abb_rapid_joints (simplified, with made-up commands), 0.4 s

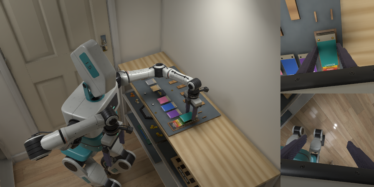R joints -10 134 46 119 -38 91 -128, 297 -225 249, 0 0 -100, 0 -100 0, 128. L joints 85 46 -72 78 84 -103 79, 540 321 61, 0 0 -100, 75 -67 0, 57. Torso joints 243. Base. Camera 726 -838 1308, -31 67 -68, 92 39 -3
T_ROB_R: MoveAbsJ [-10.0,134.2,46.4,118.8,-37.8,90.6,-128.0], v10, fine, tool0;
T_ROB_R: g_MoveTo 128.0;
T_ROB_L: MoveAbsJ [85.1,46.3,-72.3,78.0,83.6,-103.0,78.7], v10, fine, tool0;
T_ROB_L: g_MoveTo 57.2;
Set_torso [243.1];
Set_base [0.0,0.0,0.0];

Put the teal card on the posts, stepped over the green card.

T_ROB_L: MoveAbsJ [83.1,46.6,-72.6,78.4,82.7,-101.1,78.7], v50, fine, tool0;
T_ROB_L: g_MoveTo 67.2;
